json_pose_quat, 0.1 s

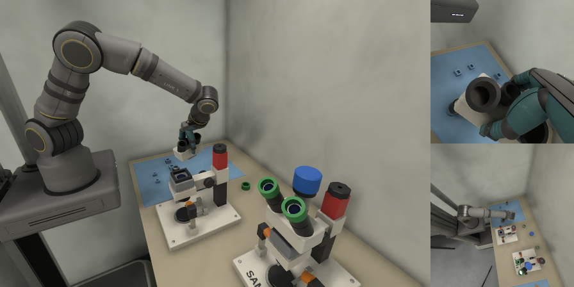R 426 -31 951, -1 -3 -100, -21 98 -3, 49, tips 13 9 105, 18 70 106, 3 71 105. Base. Camera 219 -658 1284, 40 80 -44, 89 -45 -1
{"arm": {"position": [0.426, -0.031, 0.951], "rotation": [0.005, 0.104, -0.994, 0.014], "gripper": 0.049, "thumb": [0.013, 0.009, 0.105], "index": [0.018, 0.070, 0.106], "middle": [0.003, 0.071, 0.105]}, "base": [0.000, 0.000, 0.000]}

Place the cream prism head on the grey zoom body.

{"arm": {"position": [0.413, -0.054, 0.965], "rotation": [0.003, -0.009, -1.000, 0.000], "gripper": 0.035, "thumb": [0.016, 0.043, 0.096], "index": [0.017, 0.048, 0.102], "middle": [0.003, 0.057, 0.103]}}
